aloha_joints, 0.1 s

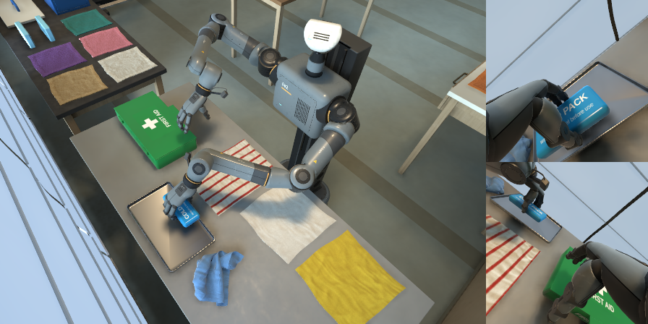R joints 75 95 -59 122 -99 68 -129, 503 -200 172, 0 0 -100, 100 2 0, 96, tips 17 -13 122, 29 106 123, 6 107 125, -18 107 121. L joints 67 28 -52 74 39 -76 53, 743 51 85, -1 -1 -100, -100 -1 1, 65, tips 17 -5 124, 27 -86 125, 6 -86 125, -16 -86 121. Torso joints 556. Base. Camera 920 627 1106, -38 -47 -80, -79 61 3
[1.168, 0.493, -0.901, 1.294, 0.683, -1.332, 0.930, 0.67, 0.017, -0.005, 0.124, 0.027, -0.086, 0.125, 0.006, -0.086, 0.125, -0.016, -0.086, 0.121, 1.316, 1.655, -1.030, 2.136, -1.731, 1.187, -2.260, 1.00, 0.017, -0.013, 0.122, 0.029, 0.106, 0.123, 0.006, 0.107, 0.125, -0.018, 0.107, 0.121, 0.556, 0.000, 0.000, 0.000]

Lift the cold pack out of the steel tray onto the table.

[1.167, 0.495, -0.899, 1.300, 0.682, -1.335, 0.931, 0.52, 0.019, -0.025, 0.123, 0.026, -0.074, 0.125, 0.006, -0.080, 0.124, -0.016, -0.084, 0.121, 1.316, 1.658, -1.029, 2.140, -1.732, 1.187, -2.258, 1.00, 0.017, -0.013, 0.122, 0.029, 0.106, 0.124, 0.006, 0.107, 0.125, -0.018, 0.107, 0.121, 0.556, -0.038, 0.000, 0.014]
